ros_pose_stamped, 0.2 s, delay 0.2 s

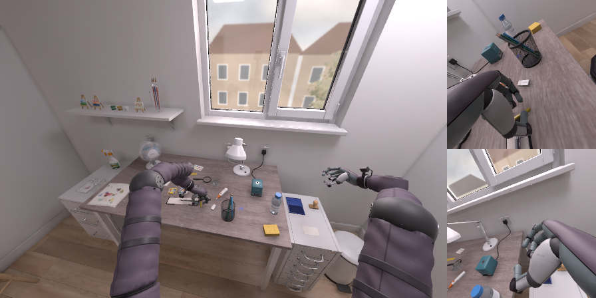R 739 -382 272, 14 81 -57, 98 -17 0, 22, tips 15 15 122, 15 69 123, 7 35 80, -9 32 70, -22 32 63. L 648 275 22, -4 -2 -100, -32 95 0, 8, tips 16 -24 121, 16 -59 123, 7 -35 80, -9 -32 70, -22 -32 63. Camera 63 16 814, 84 16 -52, 19 -98 0
right_pose: {position: {x: 0.7389, y: -0.3820, z: 0.2722}, orientation: {x: -0.680, y: -0.570, z: -0.352, w: 0.298}}
right_gripper: {position: 0.0223}
right_thumb: {thumb_x: 0.0147, thumb_y: 0.0148, thumb_z: 0.1218}
right_index: {index_x: 0.0149, index_y: 0.0695, index_z: 0.1225}
right_middle: {middle_x: 0.0066, middle_y: 0.0349, middle_z: 0.0798}
right_ring: {ring_x: -0.0088, ring_y: 0.0320, ring_z: 0.0697}
right_little: {little_x: -0.0223, little_y: 0.0318, little_z: 0.0626}
left_pose: {position: {x: 0.6479, y: 0.2745, z: 0.0224}, orientation: {x: 0.161, y: -0.987, z: 0.004, w: 0.023}}
left_gripper: {position: 0.0080}
left_thumb: {thumb_x: 0.0158, thumb_y: -0.0241, thumb_z: 0.1215}
left_index: {index_x: 0.0163, index_y: -0.0593, index_z: 0.1231}
left_middle: {middle_x: 0.0066, middle_y: -0.0349, middle_z: 0.0799}
left_ring: {ring_x: -0.0089, ring_y: -0.0320, ring_z: 0.0703}
left_little: {little_x: -0.0224, little_y: -0.0316, little_z: 0.0629}

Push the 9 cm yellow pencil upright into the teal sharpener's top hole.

right_pose: {position: {x: 0.7388, y: -0.3819, z: 0.2722}, orientation: {x: -0.680, y: -0.570, z: -0.352, w: 0.298}}
right_gripper: {position: 0.0228}
right_thumb: {thumb_x: 0.0149, thumb_y: 0.0143, thumb_z: 0.1210}
right_index: {index_x: 0.0145, index_y: 0.0696, index_z: 0.1224}
right_middle: {middle_x: 0.0067, middle_y: 0.0353, middle_z: 0.0792}
right_ring: {ring_x: -0.0089, ring_y: 0.0320, ring_z: 0.0698}
right_little: {little_x: -0.0223, little_y: 0.0318, little_z: 0.0627}
left_pose: {position: {x: 0.6484, y: 0.2752, z: 0.0164}, orientation: {x: 0.161, y: -0.987, z: 0.004, w: 0.028}}
left_gripper: {position: 0.0079}
left_index: {index_x: 0.0159, index_y: -0.0589, index_z: 0.1230}
left_middle: {middle_x: 0.0058, middle_y: -0.0350, middle_z: 0.0801}
left_ring: {ring_x: -0.0089, ring_y: -0.0320, ring_z: 0.0697}
left_little: {little_x: -0.0224, little_y: -0.0316, little_z: 0.0630}
